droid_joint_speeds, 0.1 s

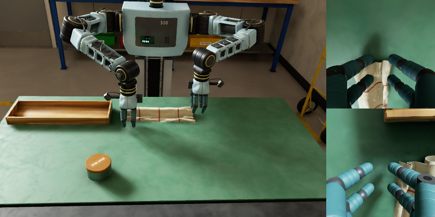R joints 102 26 -112 83 103 -74 -126, 526 -110 26, 0 0 -100, -100 1 0, 21, tips 19 -19 131, 19 19 131, -19 19 131, -19 -19 131. L joints 102 44 -105 102 -83 82 57, 476 168 61, 0 0 -100, 100 0 0, 21, tips 19 19 131, 19 -18 131, -19 -19 131, -19 19 131. Torso joints 655. Base. Camera 1448 -42 706, -83 6 -56, 4 100 4

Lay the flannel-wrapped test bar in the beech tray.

[0.21, -0.01, -0.05, 0.13, 0.15, -0.04, 0.08, 0.81, 0.000, 0.000, 0.000, 0.000, 0.000, 0.000, 0.000, 0.000, 0.000, 0.000, 0.000, 0.000, 0.00, 0.00, 0.00, -0.01, 0.00, 0.00, 0.00, 0.82, 0.000, 0.000, 0.000, 0.000, 0.000, 0.000, 0.000, 0.000, 0.000, 0.000, 0.000, 0.000, 0.001, 0.000, 0.000, 0.00]
